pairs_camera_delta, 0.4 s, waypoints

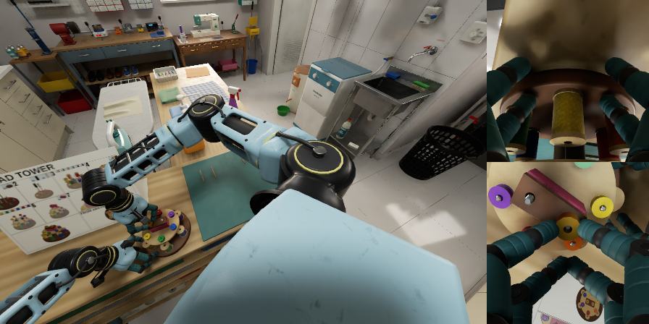R -333 197 551, 0 63 77, -52 66 -54, 13, tips 18 -14 129, 19 15 130, -19 4 130, -19 -5 131. L -353 323 585, 21 38 90, -81 -46 38, 60, tips 19 38 131, 19 -38 131, -19 -38 131, -19 38 131. Base. Head -60 50. Camera 684, 0 -64 -77

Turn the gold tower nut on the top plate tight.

R: position x=+3 y=-4 z=+4 rotation rx=-0.1 ry=+10.6 rz=+12.9 grip=-13 thumb thumb_x=+1 thumb_y=+25 thumb_z=-13 index index_x=+0 index_y=-38 index_z=-25 middle middle_x=+0 middle_y=-36 middle_z=-29 ring ring_x=+0 ring_y=+37 ring_z=-30 | L: position x=+0 y=+4 z=+5 rotation rx=-1.0 ry=-0.8 rz=+0.4 grip=+1 thumb thumb_x=+0 thumb_y=+0 thumb_z=+0 index index_x=+0 index_y=+0 index_z=+0 middle middle_x=+0 middle_y=-6 middle_z=+1 ring ring_x=+0 ring_y=+8 ring_z=+1 | base forward=+0 left=+0 turn_left=+0.0 | head pan=+0.1 tilt=+0.0
